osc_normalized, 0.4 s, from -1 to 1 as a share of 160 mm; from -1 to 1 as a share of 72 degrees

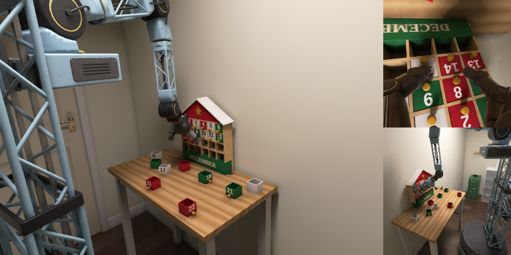R 746 76 173, 69 12 -71, 9 96 25, 59, tips 0 -42 176, 30 125 157, 0 40 178, -30 121 160. Camera -294 -697 562, 78 57 -25, 57 -82 -7

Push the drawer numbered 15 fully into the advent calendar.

[-0.256, 0.198, -0.037, -0.002, 0.004, 0.013, 0.21, 0.000, 0.000, 0.000, 0.000, 0.000, 0.000, 0.000, 0.000, 0.000, 0.000, 0.000, 0.000]
